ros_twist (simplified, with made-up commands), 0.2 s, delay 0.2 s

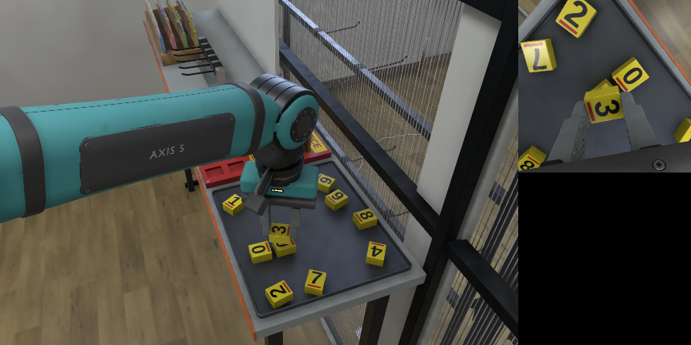R 457 381 69, 0 -1 -100, -98 17 0, 33. Camera 449 -105 606, -3 76 -65, 100 1 -4

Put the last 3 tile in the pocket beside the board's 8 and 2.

twist: {linear: {x: -0.047, y: 0.128, z: -0.003}, angular: {x: 0.00, y: 0.02, z: -1.22}}
gripper: {position: 0.000}
